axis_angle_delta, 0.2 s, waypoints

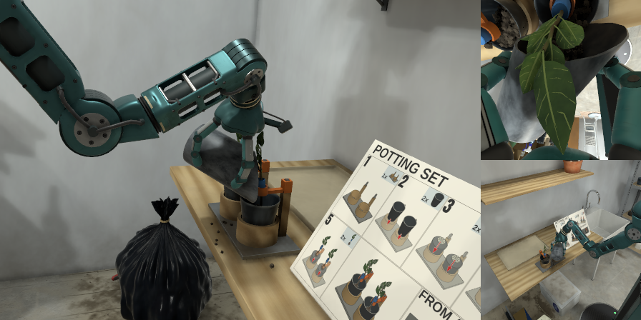R 536 -89 1055, -6 28 -96, -95 -31 -3, 102, tips 0 -74 150, 47 27 153, -44 25 153. Base. Camera -69 -717 1367, 68 66 -32, 71 -70 7

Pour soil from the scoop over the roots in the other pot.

position: -0.2 -0.3 0.1; rotation: 0.15 -0.04 0.99 2.0; gripper: 8.7; thumb: 0.0 2.7 0.2; index: -1.3 -0.8 -0.2; middle: 1.0 -0.6 -0.2
base: 0.0 0.0 0.0
